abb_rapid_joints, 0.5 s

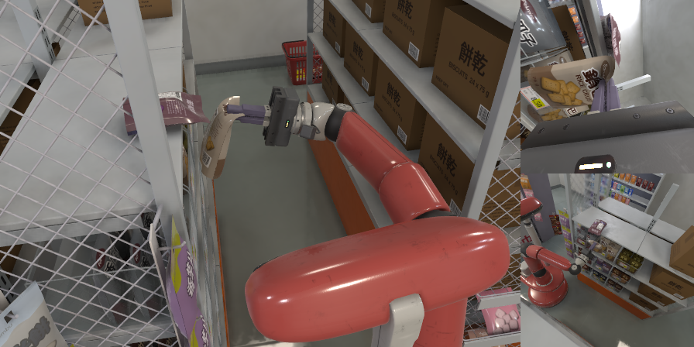R joints 15 6 24 88 102 82 -6, 485 266 481, 1 97 24, 0 -24 97, 2. Torso joints 191. Camera -294 295 917, 79 -8 -60, -14 -99 -6
MoveAbsJ [14.8,6.5,23.8,88.0,102.3,81.8,-6.3], vmax, fine, tool0;
g_MoveTo 1.9;
Set_torso [191.2];

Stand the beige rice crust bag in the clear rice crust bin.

MoveAbsJ [12.7,7.2,25.3,88.8,105.0,78.7,-8.9], vmax, fine, tool0;
g_MoveTo 3.4;
